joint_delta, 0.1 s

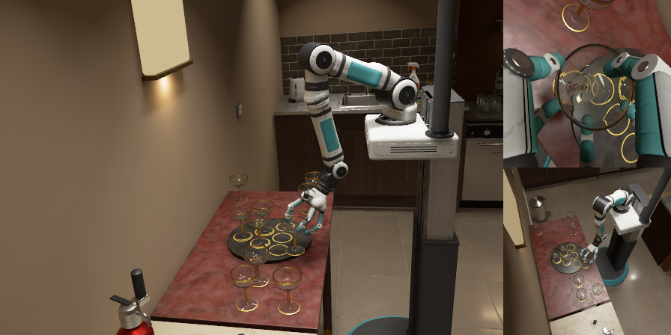R joints -31 57 138 2 -55 109, 419 209 153, 57 30 -77, 24 -95 -20, 84, tips 0 -53 147, 41 -13 146, 31 44 147, -26 35 146, -41 -13 146. Torso joints 981. Camera 247 1717 954, 20 -92 -35, -98 -18 -8

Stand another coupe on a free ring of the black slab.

R571495517495487496482t500513498i491503497m492483496r506492497l510503497
